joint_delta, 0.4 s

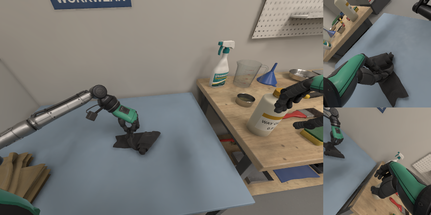R joints 67 96 -40 137 98 -51 12, 411 -213 1112, 21 15 -97, 79 55 26, 30, tips 15 24 124, 21 69 125, 4 69 125, -13 70 122, -28 72 109. L joints 45 64 -43 100 97 -74 -55, 457 263 874, -3 8 -100, -19 98 8, 0, tips 15 -40 125, 23 -52 126, 4 -52 125, -13 -47 122, -27 -49 109. Torso joints 253. Base. Head 14 33. Camera 137 22 1316, 75 20 -63, 24 -97 -3

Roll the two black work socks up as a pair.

R500500500500501501499501t500500500i500500500m500500500r500500500l500501500 L518484493501484480514500t502481493i497512495m500505498r500500500l500499500
